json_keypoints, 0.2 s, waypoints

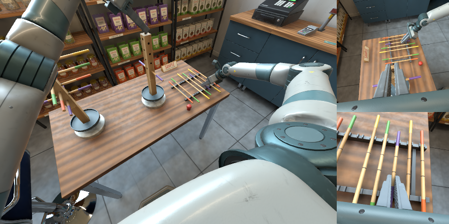R 660 -651 786, 57 7 -82, 12 -99 0, 9. L 718 -256 1211, 6 -64 -77, -100 -10 0, 9. Base. Camera 122 -41 1422, 54 -30 -79, -49 -87 0
{"right": {"points": [592.0, -658.8, 884.6, 658.3, -636.6, 786.0, 661.6, -665.0, 786.0]}, "left": {"points": [710.1, -180.0, 1303.3, 703.2, -257.6, 1210.9, 732.1, -254.8, 1210.9]}, "base": [0.0, 0.0, 0.000]}

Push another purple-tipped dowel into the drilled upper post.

{"right": {"points": [592.1, -659.3, 896.2, 659.0, -641.6, 797.6, 661.3, -661.4, 797.7]}, "left": {"points": [710.2, -180.0, 1302.8, 708.0, -257.3, 1210.5, 727.9, -255.3, 1210.6]}}
